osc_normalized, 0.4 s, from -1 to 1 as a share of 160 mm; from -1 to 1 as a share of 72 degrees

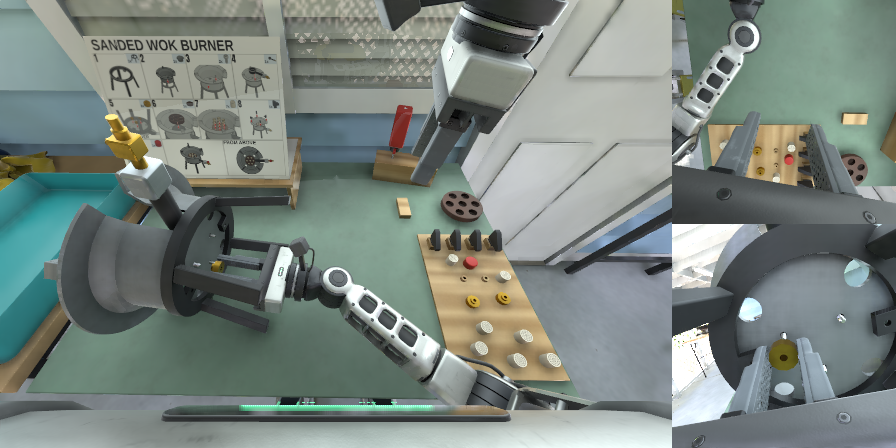R 299 206 131, 9 98 19, 99 -7 -10, 25. L 351 -108 326, 3 14 -99, 98 -22 0, 44. Base. Head 0 52. Camera 115 0 497, 62 0 -79, 0 -100 0

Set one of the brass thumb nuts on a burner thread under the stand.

[0.006, 0.056, 0.011, 0.000, 0.000, 0.000, 1.00, 0.000, 0.000, 0.000, 0.000, 0.000, 0.000, 0.20, 0.000, 0.000, 0.000, 0.000, 0.000]
